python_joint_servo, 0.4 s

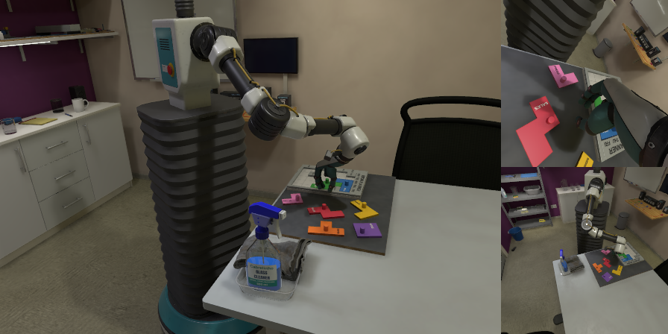R joints -12 54 90 92 -82 -98, 268 -423 79, 0 0 -100, -2 100 0, 25, tips 15 27 124, 24 66 126, 6 66 125, -10 40 66, -21 39 59. Torso joints 444. Base. Camera -603 -1260 664, 51 77 -38, 82 -57 -5
arm.servo_j([-0.201, 0.947, 1.566, 1.602, -1.422, -1.718])
arm.gripper.move(0.025)
arm.move_thumb(0.015, 0.027, 0.124)
arm.move_index(0.024, 0.066, 0.126)
arm.move_middle(0.006, 0.066, 0.125)
arm.move_ring(-0.010, 0.040, 0.066)
arm.move_little(-0.021, 0.039, 0.059)
torso.move(0.444)
base.move(0.000, 0.000, 0.000)

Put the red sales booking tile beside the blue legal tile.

arm.servo_j([-0.248, 0.977, 1.474, 1.624, -1.471, -1.954])
arm.gripper.move(0.024)
arm.move_index(0.024, 0.067, 0.126)
arm.move_ring(-0.010, 0.041, 0.066)
